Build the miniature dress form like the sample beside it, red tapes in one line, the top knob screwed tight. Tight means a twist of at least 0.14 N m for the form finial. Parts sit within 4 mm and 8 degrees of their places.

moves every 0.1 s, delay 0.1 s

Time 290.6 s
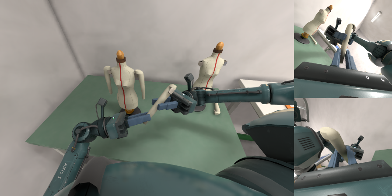C545 R505569314414472457451519585022e610550305 L502582310596486522510441419016e428614231 E479545

hold
L500500500500501500500
hold
hold
L500500500500500500516
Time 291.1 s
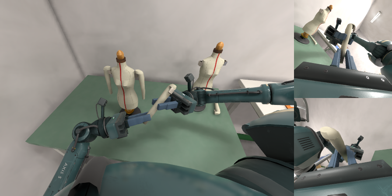C545 R505569314414472457451519585022e611550305 L502582310597485522509441420016e428614231 E479545

hold
hold
hold
L497500499
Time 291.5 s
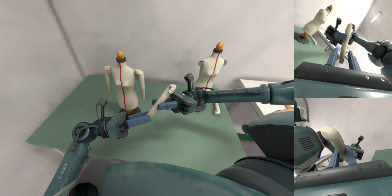C545 R505569314414472456451519585022e610550305 L502582310597485522509441420032e428614231 E479545

L491501498
L481503496
L470505494
R502501501 L462506494500498501500
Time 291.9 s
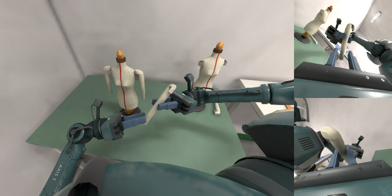C545 R505569314414472456451519585021e610550305 L496583309597486522509441420032e426614229 E479545

R507502503 L459508495501494504500
R511503505 L457510499501488510500
R512504506 L453513503502480516500e473491468
R508503504 L450516507502475520500e473488465
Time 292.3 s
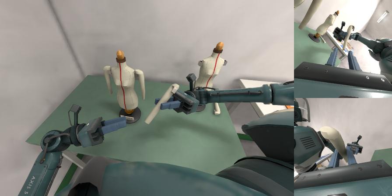C545 R508570316414472456451519585021e611550305 L478586308594495534525444421032e416612220 E479545

R504502502 L448518509502476522500e474486468
L446519511501478522500
R500500500 L445519511500480522500
L445518510500482521500
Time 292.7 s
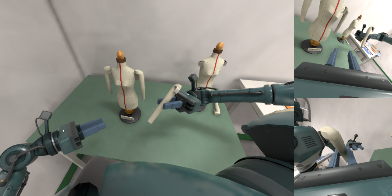C545 R510571317414472456451519585021e612550304 L459593310578518560561458433032e405606207 E479545

L445517508499483520500
L444517507497484520500
L443515505495484519500
L444512504495484518500e490490494
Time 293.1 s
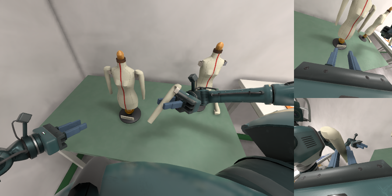C545 R510571316414472456451519585021e612550304 L432601314549542576587481454032e397600201 E479545

L447509501494484516500e493493495
L457506499494487512500
L470504499496491508500
L483502500498495505500
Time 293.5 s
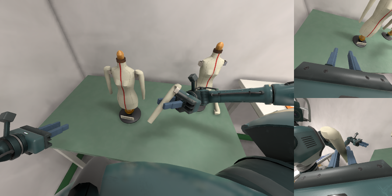C545 R510571316414472456451519585021e612550304 L412604314524556580596497473032e393596199 E479545

hold
L499500500
hold
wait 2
Re502506496
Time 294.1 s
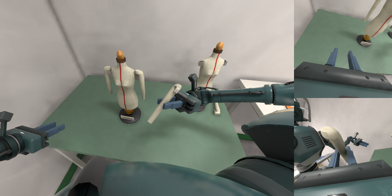C545 R510571316414472456451519585021e612550304 L409604313520557580597500476032e392595199 E479545

Re503512493
R500501500e503514492
Re503510493
Re501512494
